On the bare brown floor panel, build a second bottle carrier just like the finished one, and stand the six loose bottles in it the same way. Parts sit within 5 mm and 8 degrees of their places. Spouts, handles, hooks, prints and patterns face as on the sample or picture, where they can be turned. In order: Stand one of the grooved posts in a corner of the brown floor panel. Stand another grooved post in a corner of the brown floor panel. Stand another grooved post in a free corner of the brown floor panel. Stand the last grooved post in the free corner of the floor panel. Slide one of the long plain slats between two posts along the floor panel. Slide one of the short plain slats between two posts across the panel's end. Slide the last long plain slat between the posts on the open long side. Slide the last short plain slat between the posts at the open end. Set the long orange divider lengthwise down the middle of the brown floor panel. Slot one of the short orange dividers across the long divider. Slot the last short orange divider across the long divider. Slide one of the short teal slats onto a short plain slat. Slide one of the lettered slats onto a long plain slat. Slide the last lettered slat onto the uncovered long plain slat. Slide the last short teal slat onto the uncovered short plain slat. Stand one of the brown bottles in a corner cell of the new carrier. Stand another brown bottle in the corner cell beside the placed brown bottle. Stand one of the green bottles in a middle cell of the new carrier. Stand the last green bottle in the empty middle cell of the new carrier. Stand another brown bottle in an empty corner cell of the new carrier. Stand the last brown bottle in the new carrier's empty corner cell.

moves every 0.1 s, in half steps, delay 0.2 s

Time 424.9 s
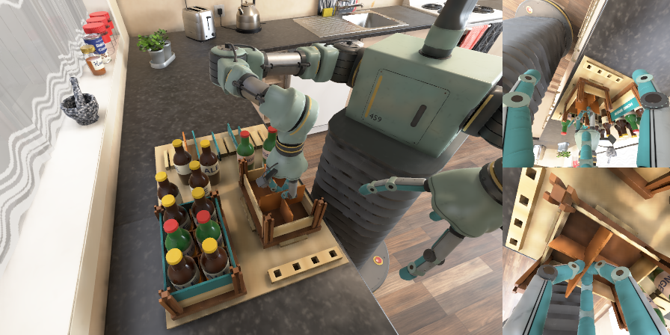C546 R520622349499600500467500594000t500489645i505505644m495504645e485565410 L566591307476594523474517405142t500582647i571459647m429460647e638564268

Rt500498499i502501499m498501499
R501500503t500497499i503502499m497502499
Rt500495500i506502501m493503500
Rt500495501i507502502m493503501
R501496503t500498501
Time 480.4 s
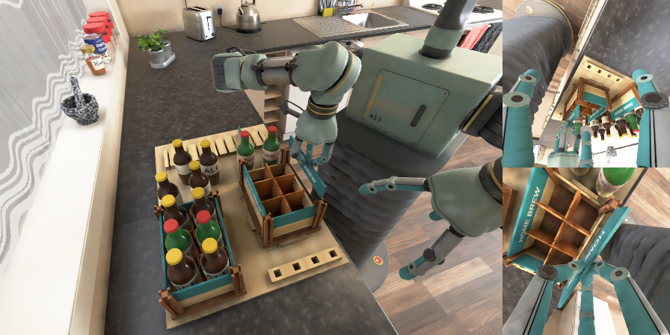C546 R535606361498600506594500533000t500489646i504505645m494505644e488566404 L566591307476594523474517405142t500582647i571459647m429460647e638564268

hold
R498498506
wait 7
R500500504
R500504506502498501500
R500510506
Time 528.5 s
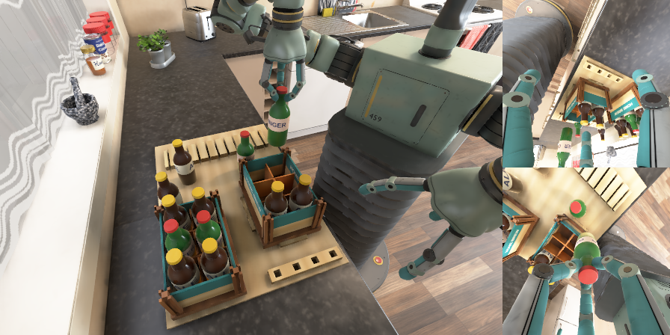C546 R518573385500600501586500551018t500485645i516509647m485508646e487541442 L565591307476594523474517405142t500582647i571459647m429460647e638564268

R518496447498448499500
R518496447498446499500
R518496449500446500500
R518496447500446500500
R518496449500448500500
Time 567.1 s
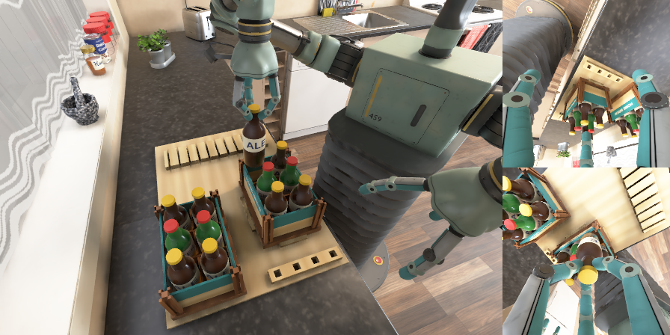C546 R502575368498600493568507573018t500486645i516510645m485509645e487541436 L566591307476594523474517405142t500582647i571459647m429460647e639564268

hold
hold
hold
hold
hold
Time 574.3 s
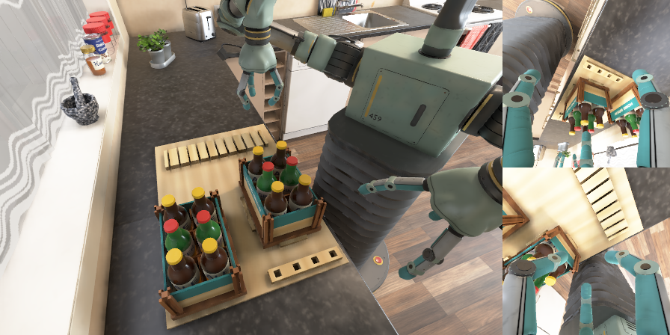C546 R504585402499600500567500574064t500460646i535520646m465520647e488550466 L565591307476594523474517405142t500582647i571459647m429460647e638564268

done
